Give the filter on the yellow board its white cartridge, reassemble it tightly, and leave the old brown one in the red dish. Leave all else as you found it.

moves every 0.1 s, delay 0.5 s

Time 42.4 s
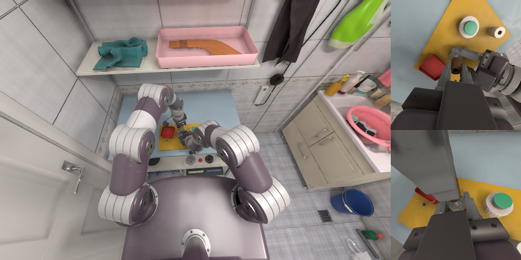C560 R478715368455553572585500553039e514617310 L478698367501600500553499415025e469586325

hold
hold
R502499499500501500514
hold
hold
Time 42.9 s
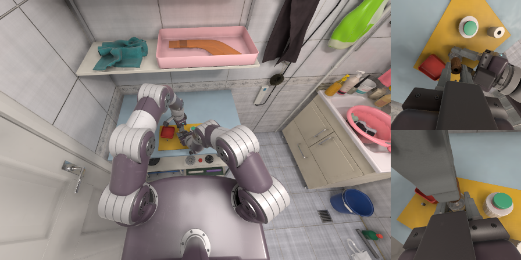C560 R478715368455553572585500553039e514617310 L478698367500600500553499415025e469586325

hold
R503495494 L495499500
R509488485 L484499502
R515481475 L473499505
R519476468 L464499507
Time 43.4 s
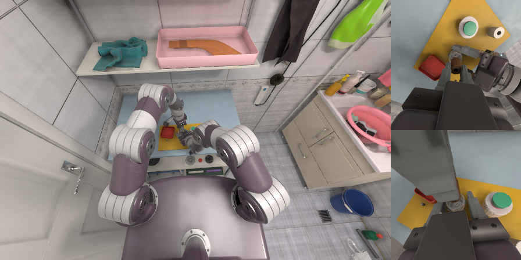C560 R478715368455553572585501553053e514617309 L478698367500600499553499415025e469586324

R521472464 L460499507
R522471464 L462500507
R521472465 L470505506501500501500
R520473467 L479512504
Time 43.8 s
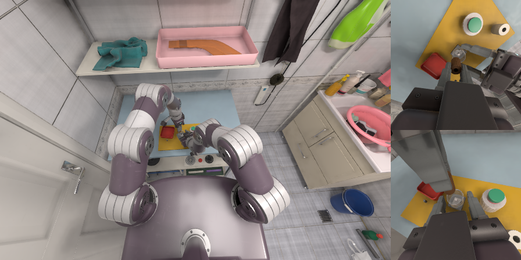C560 R481711364455553572585500552053e514614309 L473698368501600499553499415025e467586325

R517477472 L488516502
R512483479 L496516501
R507490487 L499512500
R503496495
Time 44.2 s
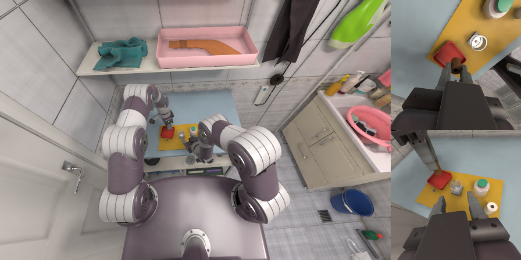C560 R490699349456553572585500552053e517601304 L457698372501600499553499415025e457587327

hold
hold
hold
L501507498
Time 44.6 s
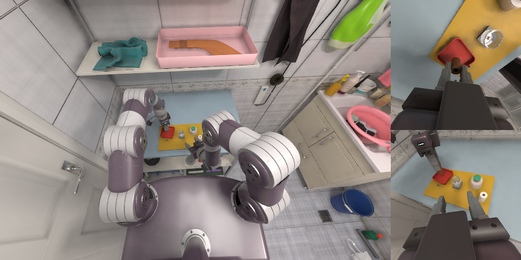C560 R496690338455553572585500552053e520591299 L452705373500600499553499415025e453594329

L501514499
L501515500
L500512499
hold
hold
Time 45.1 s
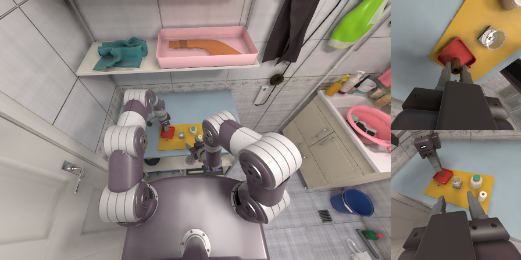C560 R496690337455553572585500552053e520590299 L452706373500600500553500415025e453596329

L501499499
hold
L500499499500500500515
L500499499
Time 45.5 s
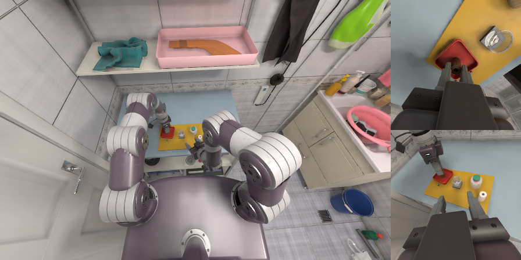C560 R496690337455553572585500552053e520590298 L452712373500600500553500415025e453600330

hold
hold
L501497499
L501489499
